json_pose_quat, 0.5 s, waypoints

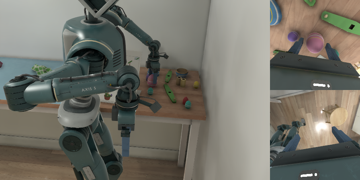R 197 -481 1108, 0 -1 -100, 0 -100 1, 110. L 306 492 852, 0 -1 -100, 28 -96 1, 76. Base. Camera 230 -1287 1708, -1 88 -47, 100 3 3
{"right": {"position": [0.197, -0.481, 1.108], "rotation": [0.004, 1.000, 0.000, 0.002], "gripper": 0.110}, "left": {"position": [0.306, 0.492, 0.852], "rotation": [0.003, 0.990, 0.141, 0.002], "gripper": 0.076}, "base": [0.000, 0.000, 0.000]}

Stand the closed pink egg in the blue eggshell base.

{"left": {"rotation": [0.003, 0.990, 0.141, 0.001], "gripper": 0.053}}
